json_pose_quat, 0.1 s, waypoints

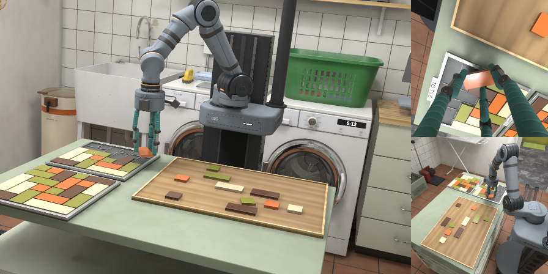R 429 -179 64, 0 0 -100, 38 92 0, 58. Camera 1891 456 573, -92 -27 -27, -31 95 9
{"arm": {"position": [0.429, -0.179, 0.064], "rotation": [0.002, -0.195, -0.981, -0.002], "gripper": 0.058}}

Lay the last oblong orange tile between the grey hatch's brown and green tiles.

{"arm": {"position": [0.428, -0.204, 0.064], "rotation": [-0.003, -0.275, -0.961, 0.000], "gripper": 0.049}}
